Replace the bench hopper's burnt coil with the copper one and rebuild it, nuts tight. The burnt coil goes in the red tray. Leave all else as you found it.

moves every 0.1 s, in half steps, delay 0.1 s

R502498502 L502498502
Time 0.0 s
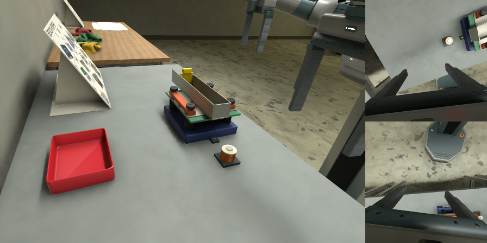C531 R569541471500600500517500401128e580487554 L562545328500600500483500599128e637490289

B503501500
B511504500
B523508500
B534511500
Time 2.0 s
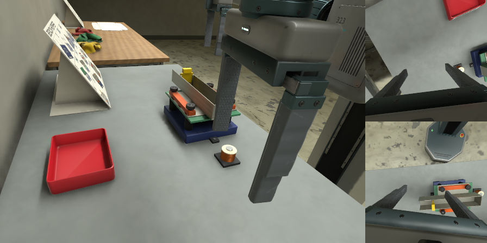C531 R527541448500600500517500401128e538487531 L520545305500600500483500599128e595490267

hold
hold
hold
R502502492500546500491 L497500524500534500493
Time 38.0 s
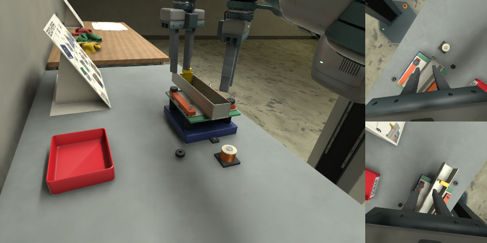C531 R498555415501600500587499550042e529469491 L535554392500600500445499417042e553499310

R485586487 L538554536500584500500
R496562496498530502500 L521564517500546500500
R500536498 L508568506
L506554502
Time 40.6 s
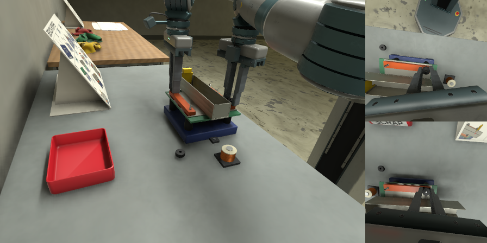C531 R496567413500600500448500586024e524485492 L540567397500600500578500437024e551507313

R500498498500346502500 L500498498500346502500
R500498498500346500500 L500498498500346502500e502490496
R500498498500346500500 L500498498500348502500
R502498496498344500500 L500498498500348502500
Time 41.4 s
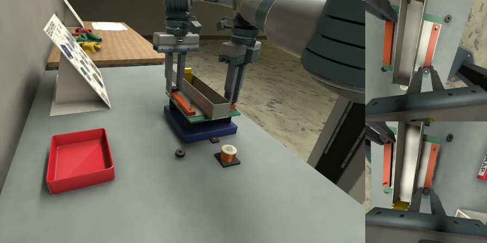C531 R495567413500600500421500439024e523491493 L540567397500600500556500583024e551505313

R504498498500346500500 L502498498500346500500
R504498498500344500500e498516500 L502498500500346500500
R504498498500344500500 L502498500500346500500
R504498498500344500500 L502498500500348500500
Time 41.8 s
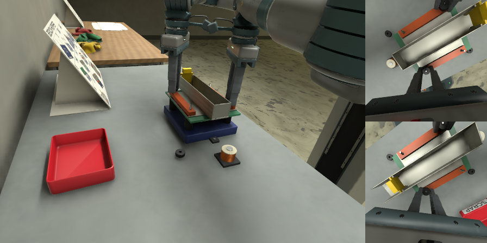C531 R495567413500600500493500400024e523493493 L539567396500600500476500597024e551503313

R504498498500346500500 L502498500500348500500
R504498500500370500500 L502498500500372500500
R504498500500416500500 L502498500500416500500
R504498500500484500510 L502498500500484500510
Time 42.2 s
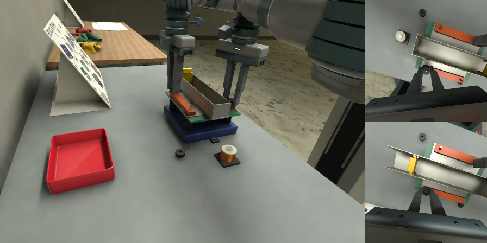C531 R495567413500600500566500425024e522496494 L540567396500600500415500552024e551501313

R504498500500556500509e500494494 L502498500500556500509
R504498500500610500500 L502498500500610500500
R502498500500640500500 L502498500500640500500
R502498500500650500500 L502498500500652500500
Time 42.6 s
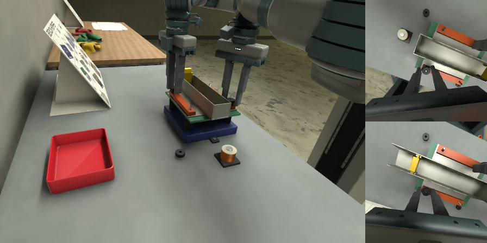C531 R496567413500600500543500410033e523494493 L540567396500600500432500573033e551503313

R502498500500654500500e502486494 L502498500500656500500e496508502
R502498500500656500500 L502500500500656500500
R502498500500656500500 L502500500498656500500
R502498500500656500500 L504500500500656500500
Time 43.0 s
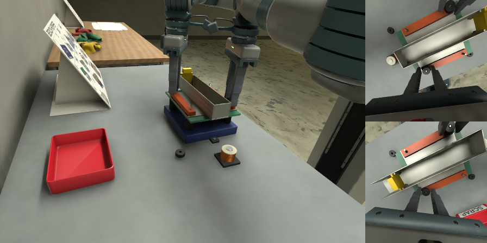C531 R496567413500600500462500408033e523492493 L539567396500600500509500600033e551504313

R502498500500656500500e502484494 L502498500500656500500
R502498500498658500500 L502498500500656500500
R502496500498658500500 L502498500500656502500
R502498502500658500500 L502498500500658502500
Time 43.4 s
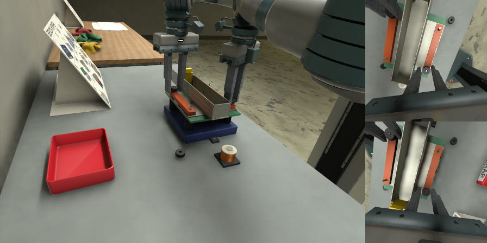C531 R496567413500600500405500468033e523489493 L539567396500600500581500559033e551506313

R502496500500656500500e504480494 L502498500500658502500
R502498500500656500500 L502498500500656500500e500502500
R502498500500656500500 L502498500500656500500
R502498500500656500500 L502498500500656500500
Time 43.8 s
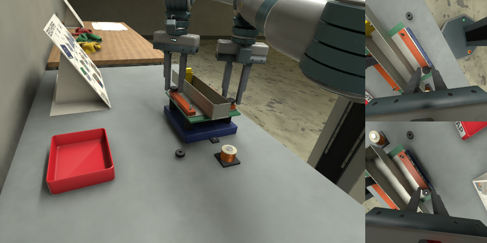C531 R495567413500600500414500550033e524486492 L540567396500600500597500478033e551507313

R502498500500656500500 L502498500500656502500
R502498500500656500500e504478490 L502500500500656502500
R502498500500656500500 L502498500500656502500
R502496500500656500500 L502498502500658500500
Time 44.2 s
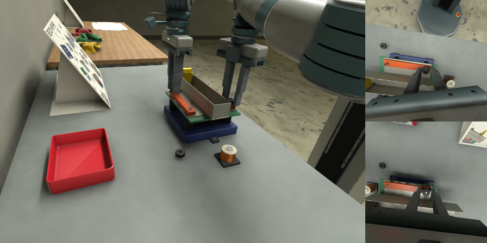C531 R495567413500600500481500598033e525482491 L540567396500600500547500412033e551508313

R502498500500656500500 L502498502500658500500
R502498500500658500500 L502498500500658500500
R502498500500658500500e507468484 L502498500500656500500
R502498500500656500500 L502498500500656500500
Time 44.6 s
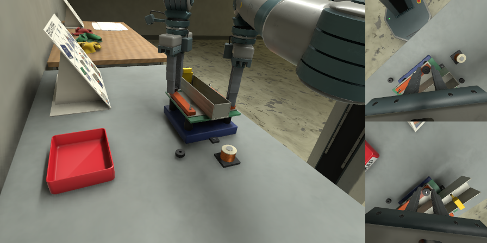C531 R495567413500600500562500579033e526478490 L539567396500600500464500407033e551509313

R502496500500638500500 L502498500500638500500e500504500
R502498500500594500500 L502500500500596502500
R502498500500534500481 L502500500500532502481
R502498502502458500500 L502498500500458500500
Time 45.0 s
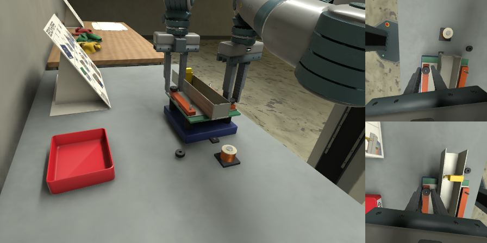C531 R495567413500600500598500522030e527474488 L540567396500600500413500451032e551510313

R502498502500400500500 L500498500500400500500
R502498502500364500500 L500498500500364500500
R502498502500350500500 L500498500500348500500e500492498
R500498500500346500500 L500498500500344500500
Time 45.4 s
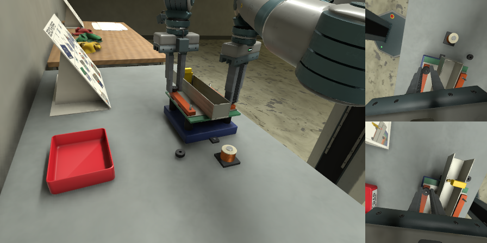C531 R496567413500600500576500565024e526478490 L540567396500600500446500416025e551509313

R500498500500344500500 L500498500500342500500
R500498500500344502500e492528502 L500498500500342500500
R500498500500344502500 L500498500500342500500
R500498500500344502500 L500498500500342500500
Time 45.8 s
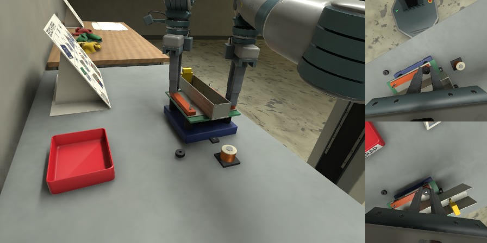C531 R496567413500600500501500600024e525482491 L540567396500600500528500404025e551508313

R500498498500342502500 L500498500500342500500
R500498498500342502500 L500498500500342500500
R500498498500342502500e496522502 L500498500500342500500e500490498
R500498498500344502500 L500498500500342500500
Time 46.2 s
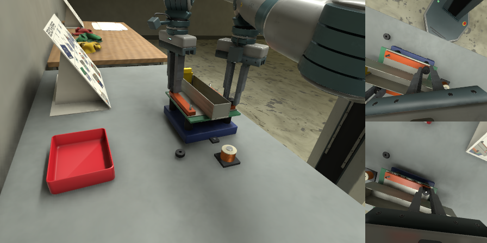C531 R496567413500600500425500566024e524486492 L540567396500600500591500458024e551507313

R500498498500344500500 L500498500500342500500
R502498496500344502500 L500498500500342500500
R502498496498344500500 L502498500500344500500
R502498496498344500500e496520498 L502498500500344500500
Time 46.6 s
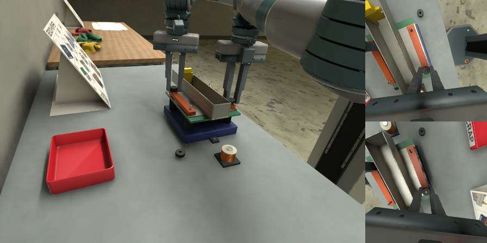C531 R495567413500600501401500488024e523490493 L540567396500600500591500541024e551506313

R502498496498342500500 L502498500500344500500
R504498496498342500500 L502498500500342500500
R504498498498342500500 L502498500500342500500e500488502
R504498498498344500500 L502498500500342500500
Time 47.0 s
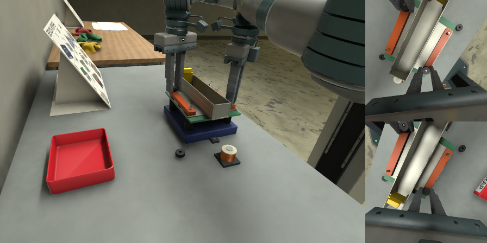C531 R495567413500600501444501417024e523492493 L540567396500600500529500596024e551504313

R504498498498344500500 L502498500500344500500
R504498498498344500500e498516500 L502498500500344500500
R504498498498342500500 L502498500500344500500
R504498498498354500500 L502498500500354500500
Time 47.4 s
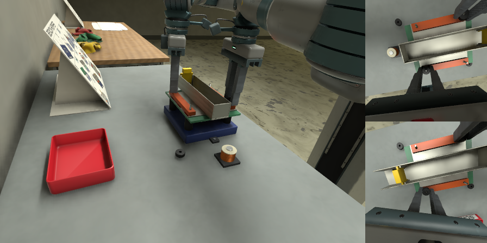C531 R495567413500600501526501403024e523494493 L540567396500600500447500585024e551503313

R504498500500394500500 L502498500500394500500
R504498500
hold
hold
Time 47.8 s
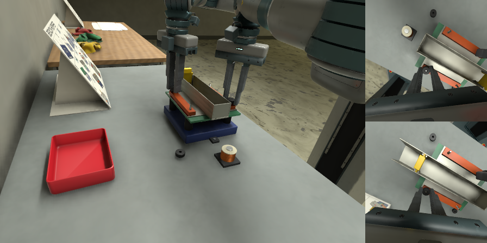C531 R495567413499600500573501431024e523496493 L540567396500600500410500544024e551502313

hold
hold
R504498500500548498510 L502498500500548500510e500500500
R504498500500596498509 L502498500500594500509
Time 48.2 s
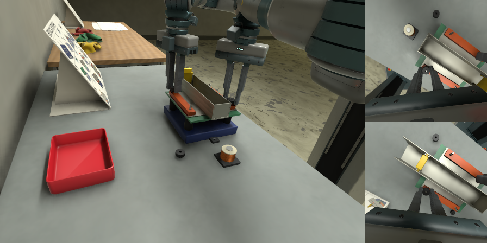C531 R495567413499600500574501432024e523496493 L540567396500600500410500543027e551502313

R502498500500634500500 L502498500500634500500
R502498500500650500500e502486496 L502498500500648500500
R502498500500654500500 L502498500500654500500
R502498500498656500500 L502498500500656500500
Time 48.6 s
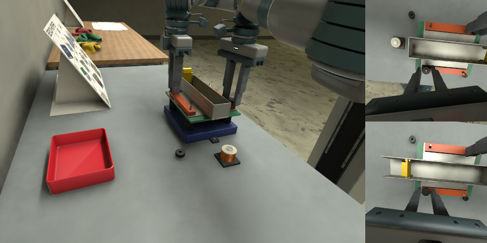C531 R496567413500600500514500401033e523493493 L540567396500600500457500590033e551503313

R502498500500656500500 L502498500498656500500
R502498500500656500500e502486496 L502500500498656500500e498508502
R502498500500656500500 L502500500500656500500
R502498502500656500500 L502498500500658500500
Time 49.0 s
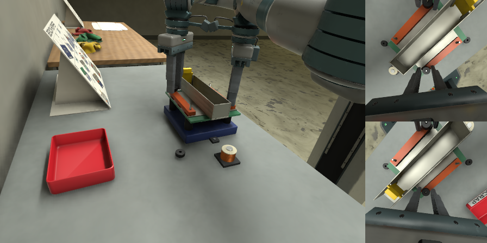C531 R496567413500600500435500424033e523491493 L540567396500600500540500592033e551505313

R502498500500656500500 L502498500500658500500
R502498500500658500500e502484494 L502498500500658502500
R502498500500658500500 L502498500500656502500
R502496500500658502500 L502498500500656500500
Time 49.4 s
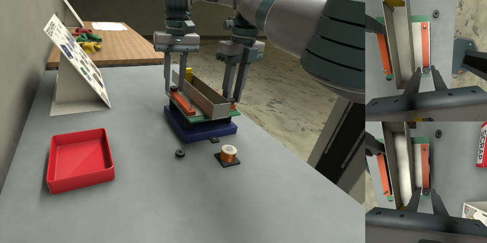C531 R495567413500600500400500499033e523488492 L540567396500600500595500530033e551506313

R502498500500656502500 L502498500500656500500
R502498500500656500500e504480494 L502500500500656500500e500506502
R502498502500656500500 L502500500500656502500
R502498500500656500500 L502498500500656502500
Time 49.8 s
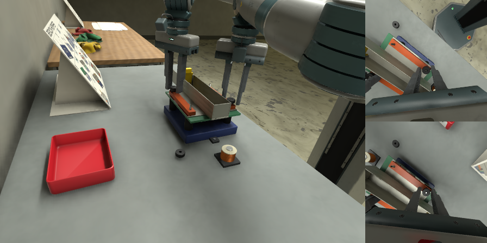C531 R495567413500600500434500575033e524485492 L540567396500600500585500448033e551507313

R502498500500656500500 L502498500500656502500
R502498500500656500500e506476490 L502498500500656500500
R502498500500656500500 L502498500500658500500
R502498500500656500500 L502498500500658500500
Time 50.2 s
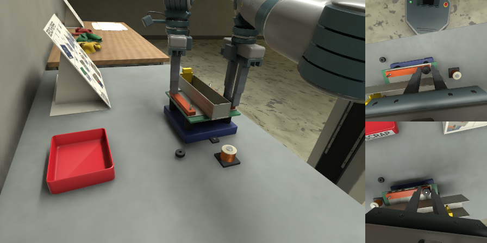C531 R495567413500600500513500599033e525481491 L540567396500600500517500402033e551508313

R504496500500656500500 L502498500500658500500
R502496500500658500500 L502498500500656500500e498502500
R502498500500654500500 L502498500500652500500
R502498502500618500500 L502498500500618500500
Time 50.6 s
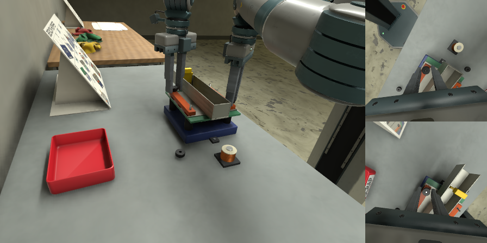C531 R496567413500600500583500556033e526476489 L540567396500600500437500422033e551509313

R502498500500568500481 L502498500500568500481
R502498500500494500500e498500494 L502498500500494502500
R502498500500426500500 L500498500500426502500
R502498500500378500500 L500498500500378502500
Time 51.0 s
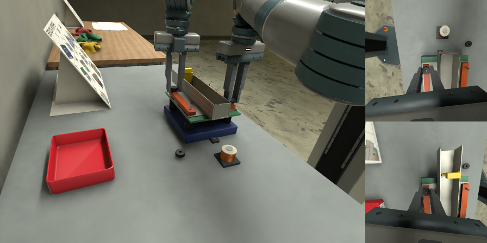C531 R496567413500600500597500526024e527475489 L540567396500600500416500447025e551509313

R502498500500354500500 L500498500500354500500
R502498500500346502500 L500498500500346500500
R502498500500344502500 L500498500500344500500
R502498500500344502500e492528504 L500498500500344500500
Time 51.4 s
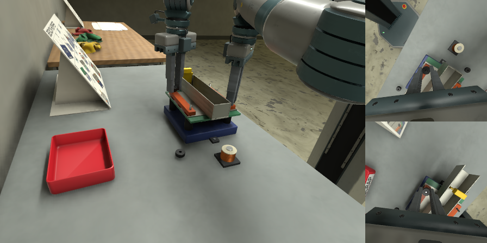C531 R496567413500600500551500586024e525480490 L540567396500600500476500403025e551509313

R502498500500344502500 L500498500500342500500
R502498498500344500500 L500498500500342500500
R502498498500344500500e494524498 L500498500500342500500e500490500
R502498498500344500500 L500498498500342500500
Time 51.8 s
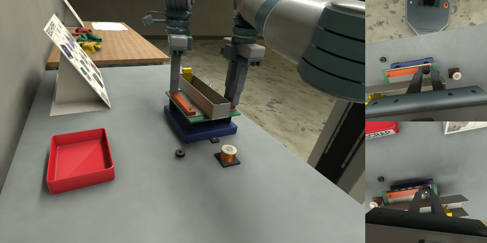C531 R496567413500600500469500595024e524484491 L540567397500600500557500418025e551508313

R502498498500344500500 L500498498500342500500
R502498498500344500500 L500498498500342500500
R502498498500344500500 L500498498500344500500
R502498498500342500500 L500498498500344500500
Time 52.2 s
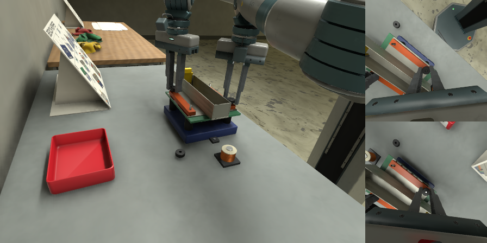C531 R496567413500600500408500540024e524487492 L540567397500600500599500489025e551506313

R502498498500342500500 L502498498500342500500e500490502
R502498498500342500500 L502498498500342500500
R502498498500344500500e498516500 L502498498500342500500
R502498498500344500500 L502498498500342500500
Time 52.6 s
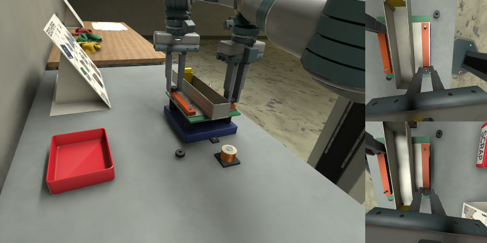C531 R495567413500600500410500457024e523491493 L540567397500600500573500568025e551505313

R502498498500344500500 L502498498500344500500
R502498498498344500500 L502498500500344500500e500490500
R502498498498344500500 L502498500500344500500
R502498498498344500500 L502498500500342500500
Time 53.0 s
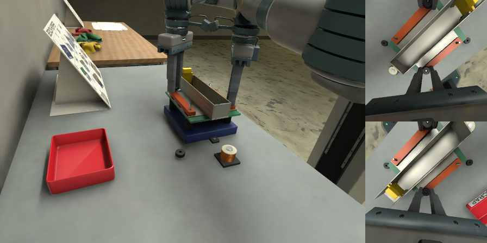C531 R495567413500600501473501404024e523493493 L540567396500600500497500600025e551503313

R502498498498342500500 L502498500500342500500
R502498498498342500500e498514498 L502498500500344500500
R502498498498372500500 L502498500500374500500
R502498498498420500510 L502498500500420500510
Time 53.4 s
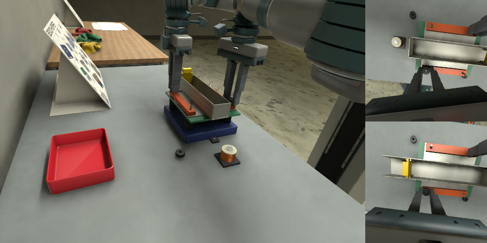C531 R495567413500600501555500416024e522495493 L540567396500600500423500564025e551502313

R502498498498492500509 L502498500500490500508e502494496
R502498500498562500500 L502498500500562500500
R504498502500614500500 L502498500500614500500
R504496502500642500500e500488494 L502498500500642500500
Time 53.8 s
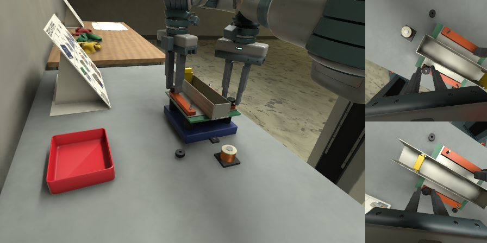C531 R495567413500600500558500419033e523495494 L539567396500600500421500561033e551501313

R504498500500652500500 L502500500500652500500
R502498500500656500500 L502500500500654500500
R502500500500656500500 L502500500500656500500
R502498500500656500500e502486494 L502498500500656500500
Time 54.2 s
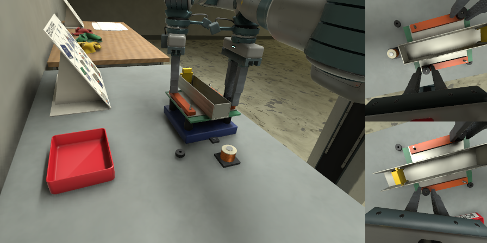C531 R496567413500600500480500402033e523493493 L539567396500600500490500599033e551503313

R502498500500656500500 L502498500500658500500
R502496500500656500500 L502498500500656500500
R502498500500656500500 L502498500500656500500e500510498
R502498500498656500500 L502498500500656500500
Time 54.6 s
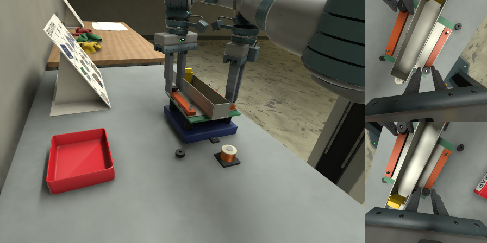C531 R496567413500600501413500450033e523490493 L539567396500600500568500573033e551506313

R502498500498658500500e502482494 L502498500500658502500
R502498502500658500500 L502498500500658502500
R502496500500658500500 L502498500500656502500
R502498500500656500500 L502498500498656500500
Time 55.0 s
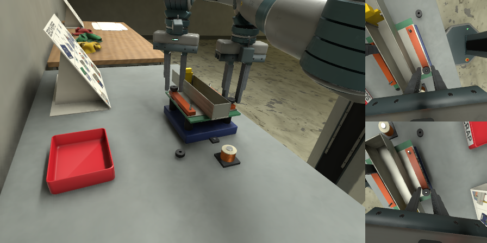C531 R496567413500600500406500533033e524487492 L539567396500600500600500496033e551507313

R502498500500656500500e504480492 L502500500498656500500e498506502
R502498500500656500500 L502500502500656500500
R502498500500656500500 L502498500500656500500
R502498500500656500500 L502498500500656500500
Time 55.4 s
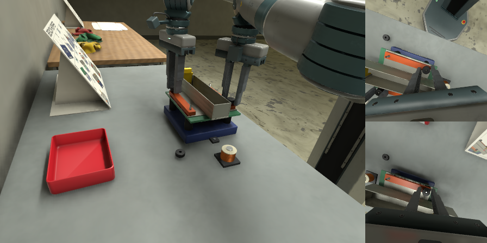C531 R495567413500600500463500593033e524483491 L539567396500600500563500423033e551508313

R502498500500656500500e505472488 L502498500500656500500
R502498500500656500500 L502498500500658500500
R502498500500656500500 L502498500500658500500
R504496500500656500500 L502498500500656500500e500504496
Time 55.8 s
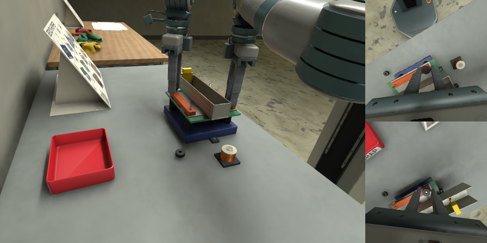C531 R495567413500600500545500589033e526479490 L539567396500600500483500401033e551509314

R502498500500656500500 L502498500500656500500
R502496502500636500500 L502498500500634500500
R502498500500592500500 L502498500500590500500
hold
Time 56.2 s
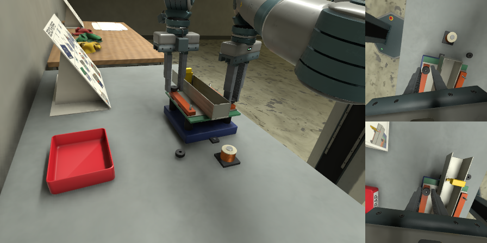C531 R495567413500600500596500529033e527475489 L539567396500600499417500444033e551509314

L502498500500518500500
hold
hold
hold
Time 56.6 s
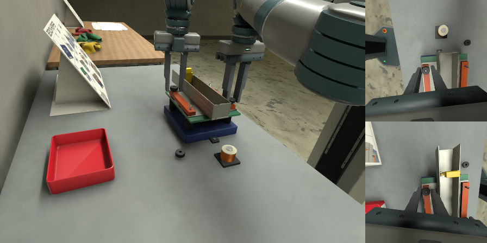C531 R496567413500600500599500517033e527474488 L539567396500600499411500455033e551509314

hold
R502498500500452500481 L502498500500452500481
R502498500500404500500 L502498500500404500500
R502498502500366500500 L500498500500364502500
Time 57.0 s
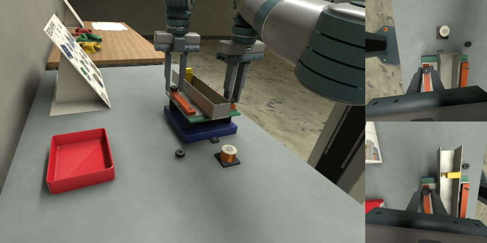C531 R496567413500600500594500535024e526476489 L540567396500600500421500439025e551509314

R502498502500350500500e490530506 L500498500500350502500
R500498500500346500500 L500498500500344502500
R500498500500344500500 L500498500500344502500
R500498500500344500500 L500498500500342502500e500492498
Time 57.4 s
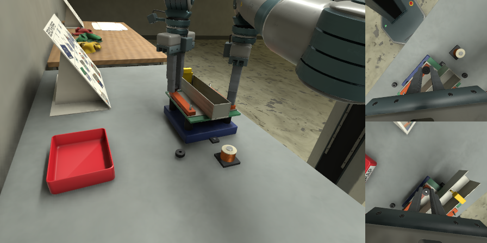C531 R496567413500600500538500592024e525480491 L540567396500600500491500400025e551509313

R500498500500344502500 L500498500500344502500
R500498500500342502500 L500498500500342502500
R500498498500342502500 L500498500500344500500
R500498498500342500500e496524500 L500498500500342500500e500490498
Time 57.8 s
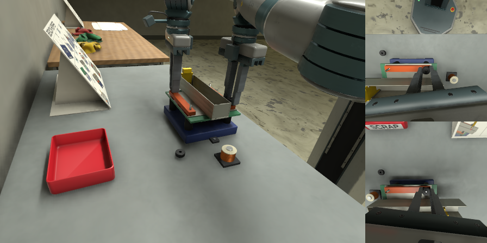C531 R496567413500600500455500589024e524484492 L540567397500600500569500428025e551508313

R500498498500344500500 L500498498500344500500
R500498498500344502500 L500498498500342500500
R500498498500344502500 L500498498500342500500
R502498498500342500500 L500498498500342500500
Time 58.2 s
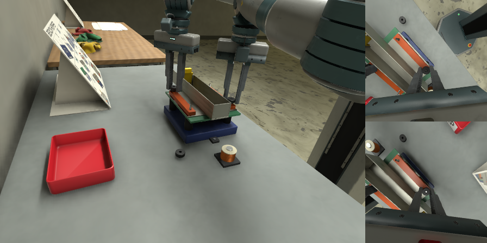C531 R496567413500600500403500525024e524488492 L540567397500600500600500505025e551506313

R502498496500342500500 L502498498500344500500
R502498496500342500500e496522498 L502498498500344500500
R502498496498344500500 L502498498500344500500
R502498496498344500500 L502498500500342500500e500486502
